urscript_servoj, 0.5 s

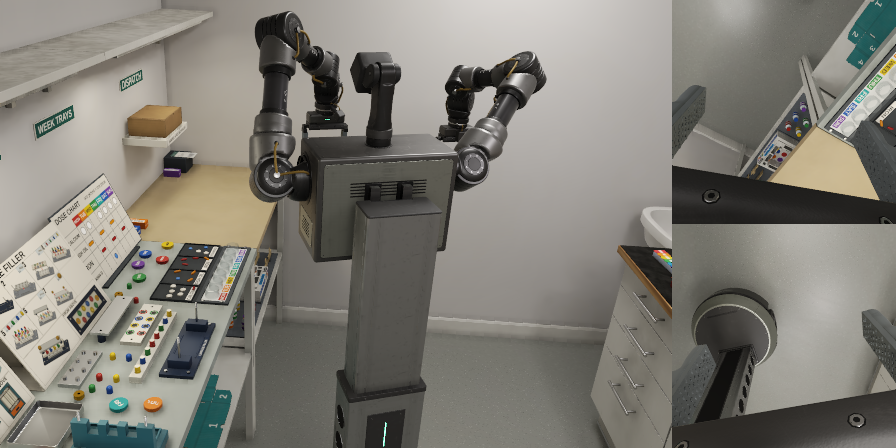R joints -35 136 29 103 -66 32 135, 478 -448 1289, 1 0 -100, 0 -100 0, 110. L joints 150 -5 -135 103 -27 49 -159, 450 20 1353, 1 0 -100, 0 100 0, 110. Torso joints 924. Base. Camera -1335 531 1932, 87 -27 -41, -28 -96 5
servoj([-0.6033, 2.3677, 0.5058, 1.8002, -1.1514, 0.5518, 2.3587]) # right
rq_move(0) # right
servoj([2.6189, -0.0909, -2.3626, 1.7915, -0.4654, 0.8512, -2.7670]) # left
rq_move(0) # left
set_torso([0.924])
set_base([0.000, 0.000, 0.0000])

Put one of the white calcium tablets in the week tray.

servoj([-0.5924, 2.3668, 0.5099, 1.8164, -1.1557, 0.5499, 2.3706]) # right
servoj([2.6289, -0.0805, -2.3575, 1.8105, -0.4653, 0.8443, -2.7617]) # left
set_base([0.112, 0.010, 0.1877])
